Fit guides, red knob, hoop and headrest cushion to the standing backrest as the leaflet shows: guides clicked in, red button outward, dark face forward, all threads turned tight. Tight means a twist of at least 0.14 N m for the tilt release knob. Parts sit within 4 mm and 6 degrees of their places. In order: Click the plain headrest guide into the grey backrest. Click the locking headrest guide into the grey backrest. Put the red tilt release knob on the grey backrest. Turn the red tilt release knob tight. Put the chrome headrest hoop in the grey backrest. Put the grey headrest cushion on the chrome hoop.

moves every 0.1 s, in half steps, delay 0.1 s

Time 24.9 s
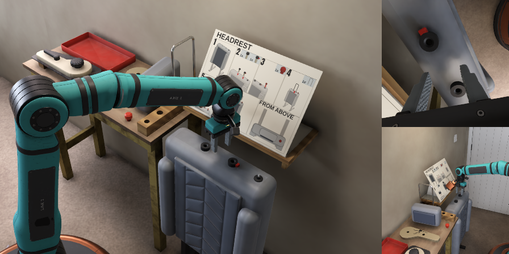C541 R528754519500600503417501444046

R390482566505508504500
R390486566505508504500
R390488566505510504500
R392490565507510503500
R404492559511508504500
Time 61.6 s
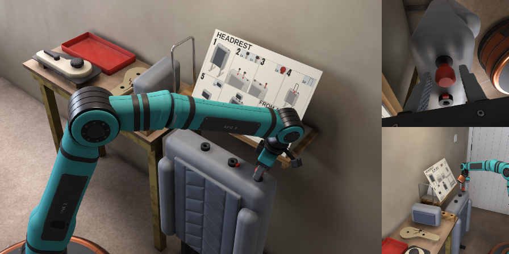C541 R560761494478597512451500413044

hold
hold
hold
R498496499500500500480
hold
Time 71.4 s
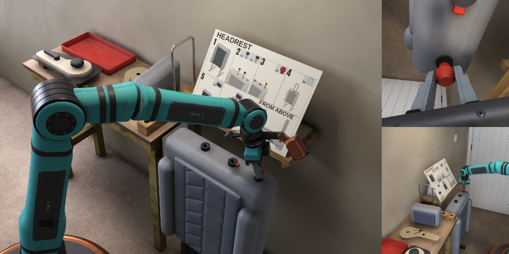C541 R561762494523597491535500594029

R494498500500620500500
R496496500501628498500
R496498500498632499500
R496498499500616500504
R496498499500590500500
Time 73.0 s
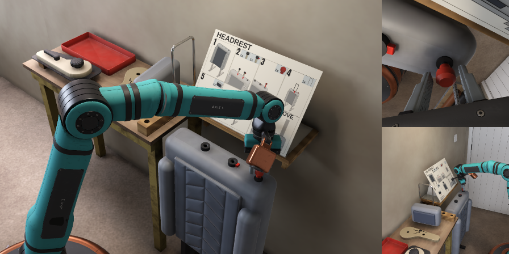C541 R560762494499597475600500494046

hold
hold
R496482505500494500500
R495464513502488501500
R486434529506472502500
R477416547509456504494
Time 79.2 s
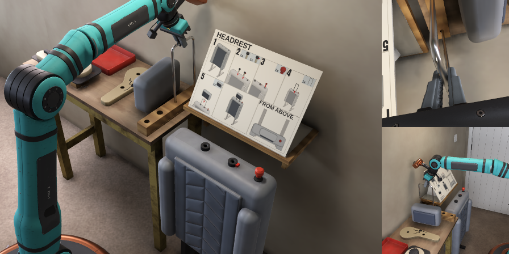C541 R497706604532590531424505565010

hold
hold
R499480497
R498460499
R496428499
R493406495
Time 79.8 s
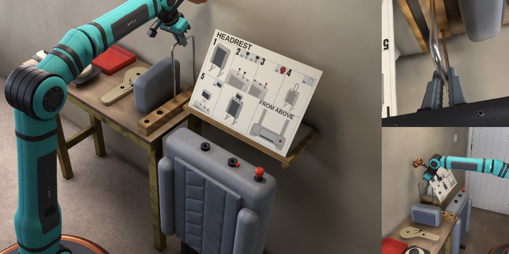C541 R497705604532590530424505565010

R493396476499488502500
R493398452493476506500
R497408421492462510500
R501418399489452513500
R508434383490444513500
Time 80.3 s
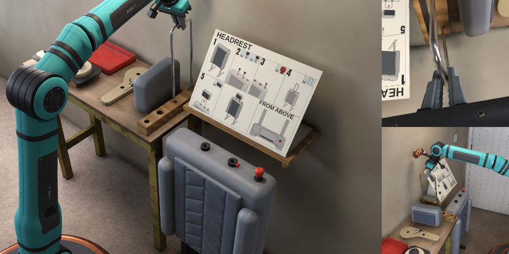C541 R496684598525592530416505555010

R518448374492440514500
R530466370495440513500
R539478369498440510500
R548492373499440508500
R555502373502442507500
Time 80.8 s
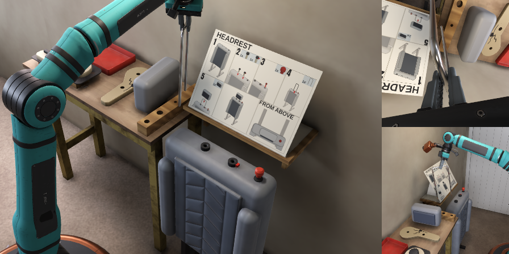C541 R500674571501595530401498512010

R560512375502442505500
R565520380505442504500
R567528385507442503500
R570534388509442504500
R571542393510442502500
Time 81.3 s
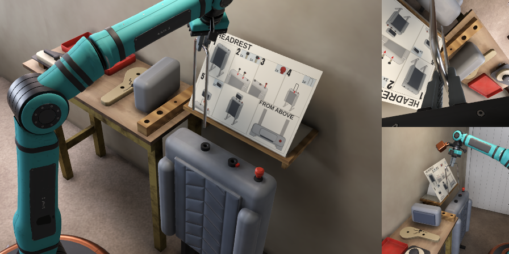C541 R514677544484594530406495466010

R568550398510442502500
R558560413512448503500
R544564432512454503500
R528556457509466504500
R511540477506478502500
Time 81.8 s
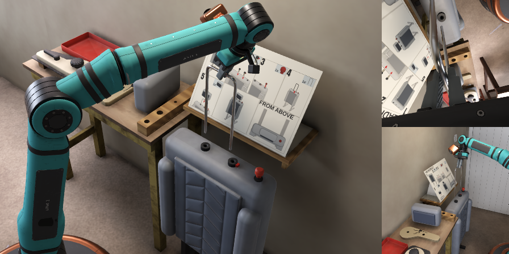C541 R528689523470591530428499430010

R501522492502490501500
R499508497
hold
hold
hold
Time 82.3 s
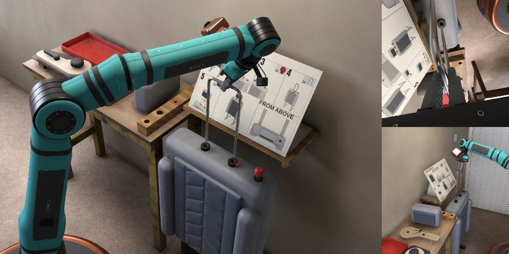C541 R529695520467590529436500423010

hold
R497496501
R497496503
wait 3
R496508500499500502500
R494520500497500501500
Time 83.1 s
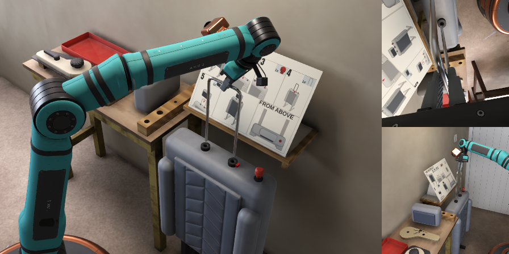C541 R529695521467590529436500424010

R494530500
R496532499
R498544499
R498560499
R498580499
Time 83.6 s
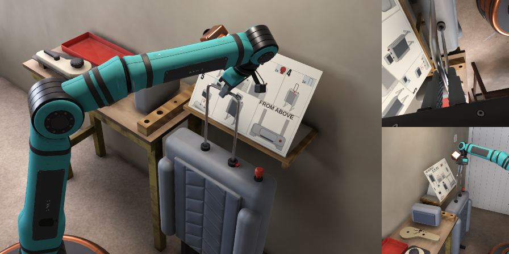C541 R529702521466590528436499424010

R498590499
R499592497
R499586497
R496566499
R498546499
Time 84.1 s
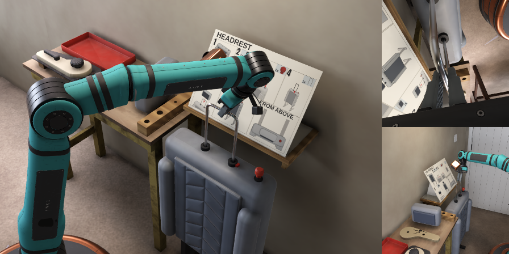C541 R529723521466590528436499424010

R498528499
R498520499
R498510499
hold
hold
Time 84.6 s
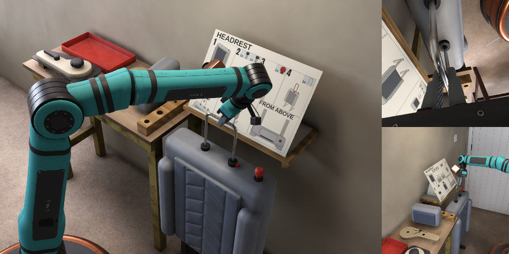C541 R529731521466590528436499424010

R498504499500500500530
hold
hold
hold
hold
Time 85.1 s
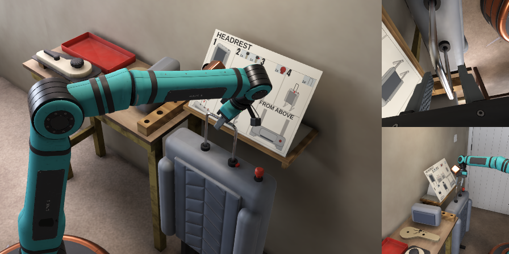C541 R529732521466590528435499424040

hold
hold
R503484497498502499500
R507466494496506500500
R500440500491516501500
R486422514485526500540
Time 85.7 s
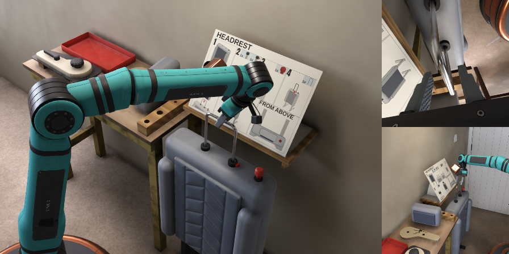C541 R530728520467590527434498425040

R461416538481534499540
R442422559479538498540
R427436576481538499534
R419450584481538499500
R417462590482538497500
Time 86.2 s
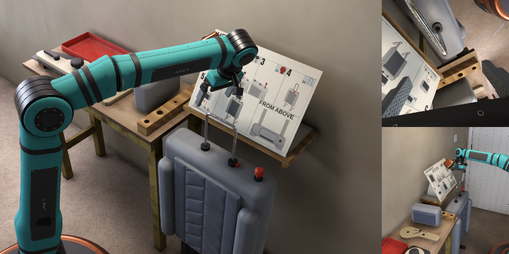C541 R520712531474594521416488447110

R417474594482540497500
R419484597484540496500
R418492599484540496500
R420500599486540497500
R423508601486542497500
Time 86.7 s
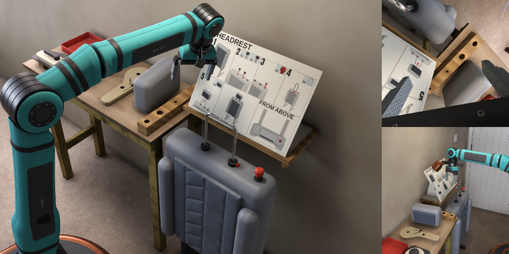C541 R502708553482597514404485477110

R425516602487542495500
R427520602487542495500
R429522603490540494500
R432526602490540494500
R433530603490540494500
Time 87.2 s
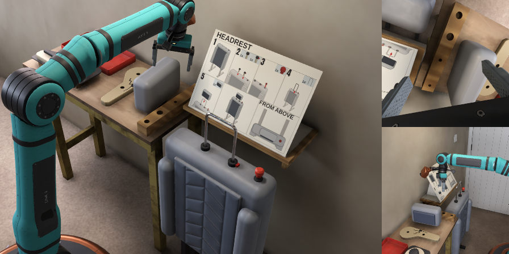C541 R486712576489599508401488511110

R435532603491540494500
R440540601492540493500
R443548596492540493500
R452554582492538493500
R462554564494532493500
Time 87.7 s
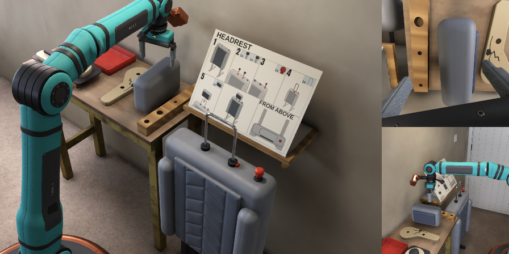C541 R472722600497600502410496542110

R476548538496524494500
R487534516499514497500
R497518503501506498500
hold
hold
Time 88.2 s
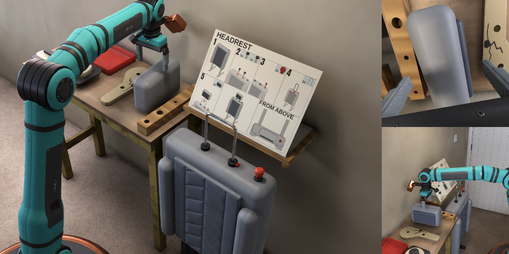C541 R468731607500600500417500555110

R499498497500500500500
hold
R499500497
R501510498
R501526498
R501548496
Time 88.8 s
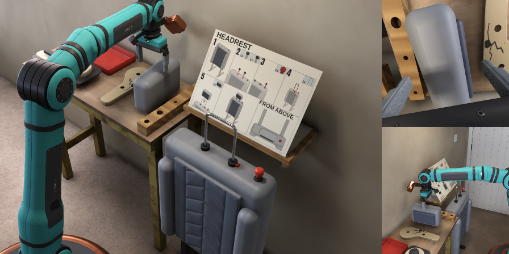C541 R468732607500600500417500555110

R501560496
R501562496
R499552497
R499538497
R499522497
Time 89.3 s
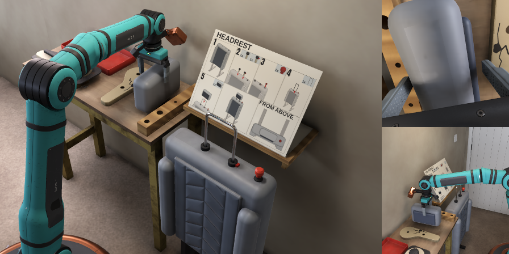C541 R468745607500600499417500555110

hold
hold
hold
R499496497500500500460
R499498497500500500460
R499498497500500500460
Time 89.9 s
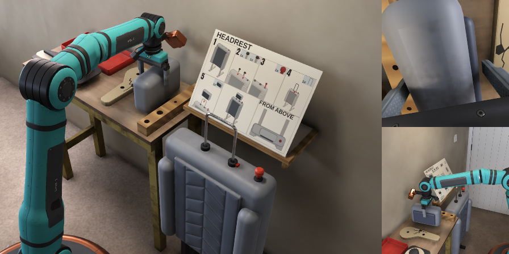C541 R468747607500600500417500555110

R501498498500500500490
R501498498500500500490
R501498498500500500490
R499498497500500500490
R499498497500500500490
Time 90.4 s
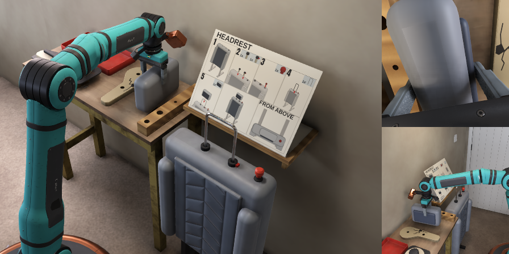C541 R469747607500600499417500555082

R499498497500500500490
R499498497502500501490
R499498497502500501490
hold
hold
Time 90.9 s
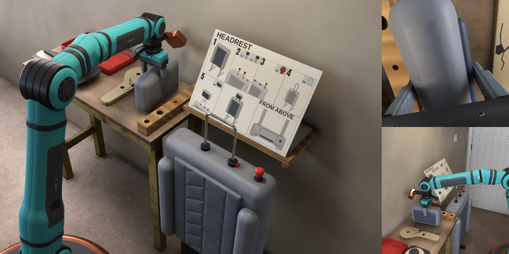C541 R468747607500600500417500555079

R499480497
R500460494
R508424480500494500500
R517396462501486498500
R530386441501476498500
R537392422500468500500
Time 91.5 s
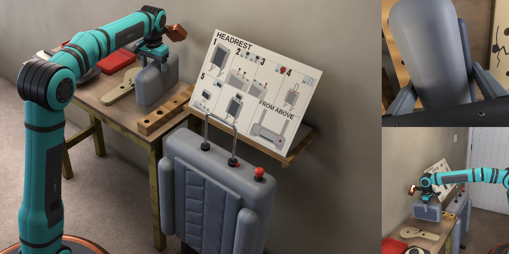C541 R470737604500600500415500552079

R546406411500462500500
R551416404500460500500
R555422399500458500500
R558426396500456500500
R560426397500456500500
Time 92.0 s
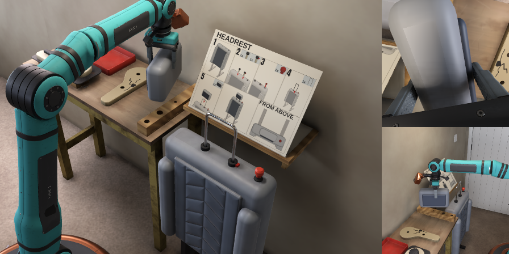C541 R480717585500600500403500525079

R564426398501456498500
R567426402501456498500
R571428403500456500500
R574428405500456500500
R574430405500456500500
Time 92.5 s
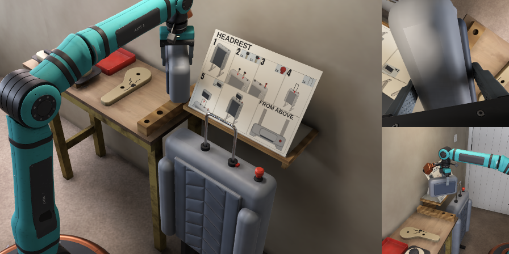C541 R494701563500600500400500490079

R579436404500456500500
R581444403498456499500
R585458400498456499500
R584470396498456499500
R583486393500456500500
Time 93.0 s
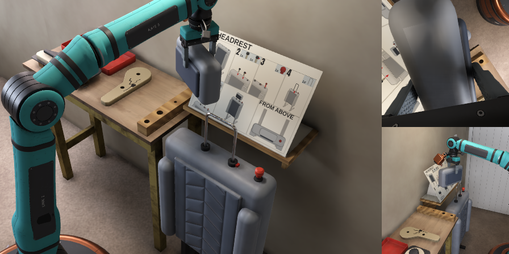C541 R512688542500600500410500456079

R583502395500456500500
R571522408498458499500
R557538426498464499500
R536540454499474497500
R516534476500484500500
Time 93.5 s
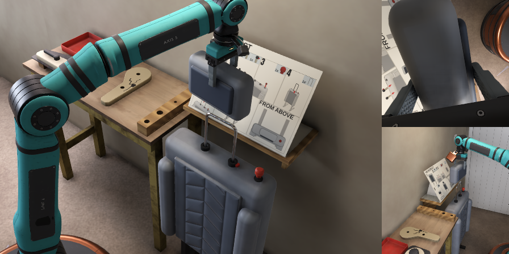C541 R529690520500600500430500429079

R503520493
hold
hold
hold
R500508500
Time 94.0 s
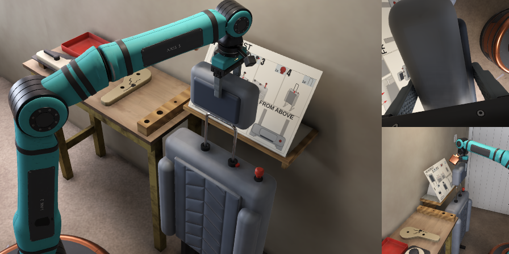C541 R531695517500600500435500424079

R500520500501500498500
R500530500
R498530499
R498538499
R498548499
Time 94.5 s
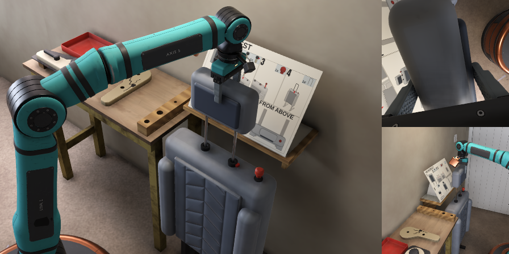C541 R531701517501600500435500424079

R498568499
R498580499
R496584499
R498578499500500500490
R498558499500500500490
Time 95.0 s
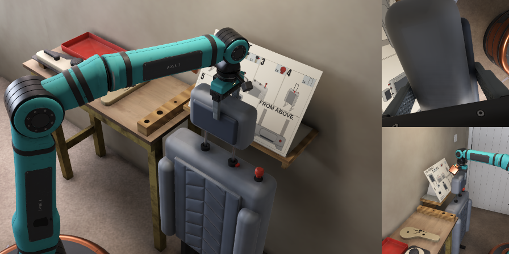C541 R531718517501600500435500424084

R498538499500500500490
R498524499500500500490
R498516499500500500490
R498510499500500500490
R498504499500500500490
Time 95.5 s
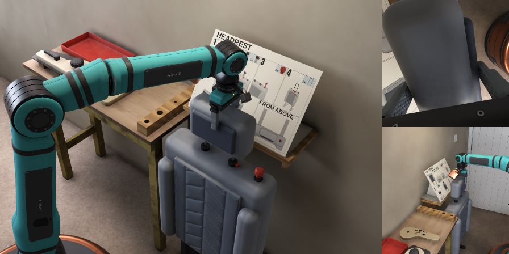C541 R531726517501600500435500424094

R498504499500500500490
R498504499500500500490
hold
R498504499500500500515
hold
hold
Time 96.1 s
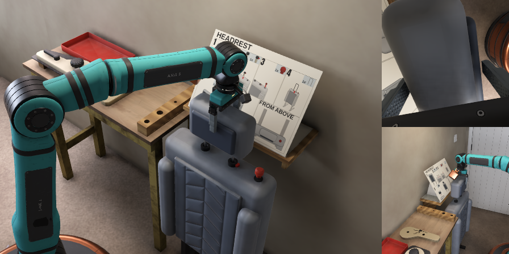C541 R531727517501600500435500424110

R496482499
R498466499
R498438499
R498418499
R495404496
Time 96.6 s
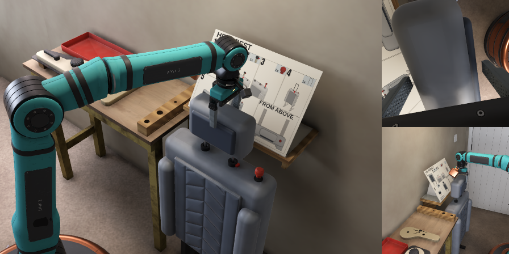C541 R531720517501600500435500424110

R489404489
R476416473
R461432457
R451452444
R448466441
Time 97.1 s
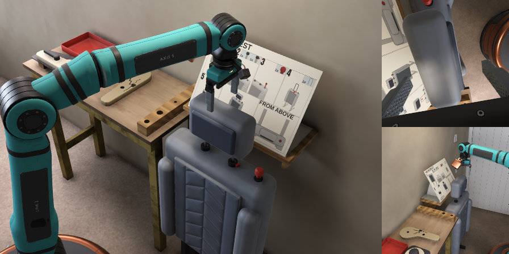C541 R527702512501600500435500424110

R461480452
R472488467
hold
R492496493
hold
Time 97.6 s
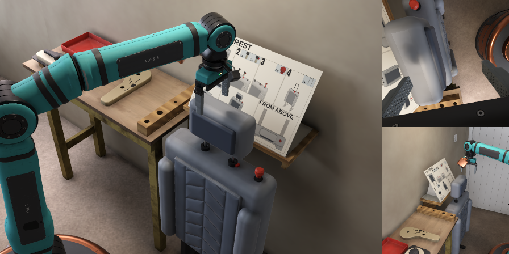C541 R520698504501600500435501424110

hold
R498498499
hold
hold
hold
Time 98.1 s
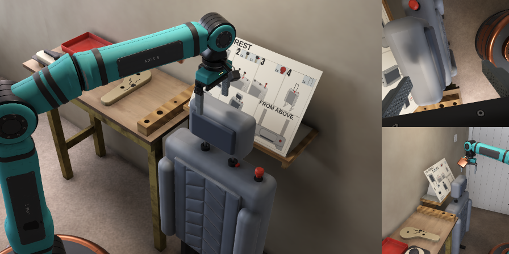C541 R520698504501600500435500424110

hold
hold
hold
hold
hold
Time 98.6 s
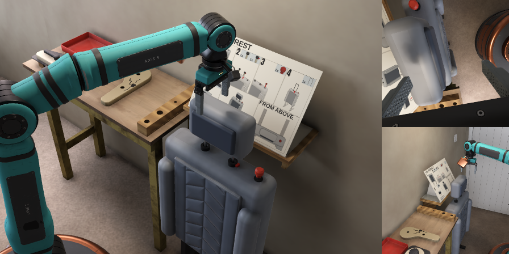C541 R520698504501600500435500424110

done
